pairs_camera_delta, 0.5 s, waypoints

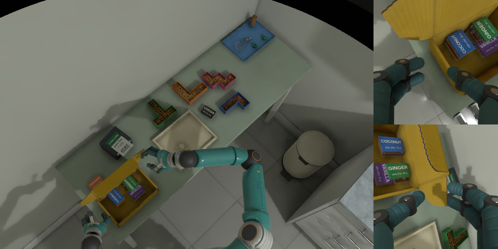R -169 155 1507, -74 9 67, -36 -89 -28, 30, tips 0 -24 145, 12 24 146, -12 23 146. L -382 393 1493, -15 -20 97, 98 -15 12, 31, tips 0 24 145, 12 -23 147, -12 -23 146. Base. Camera 1714, 5 -40 -91

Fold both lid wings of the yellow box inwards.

R: position x=-3 y=-52 z=+69 rotation rx=-31.1 ry=+7.5 rz=-8.0 grip=+1 thumb thumb_x=+0 thumb_y=+0 thumb_z=+0 index index_x=+0 index_y=+0 index_z=+0 middle middle_x=+0 middle_y=+0 middle_z=+0 | L: position x=-56 y=-35 z=-49 rotation rx=+1.2 ry=+12.9 rz=+31.0 grip=-1 thumb thumb_x=+0 thumb_y=+0 thumb_z=+0 index index_x=+0 index_y=+0 index_z=+0 middle middle_x=+0 middle_y=+0 middle_z=+0 | base forward=+0 left=+0 turn_left=+0.0
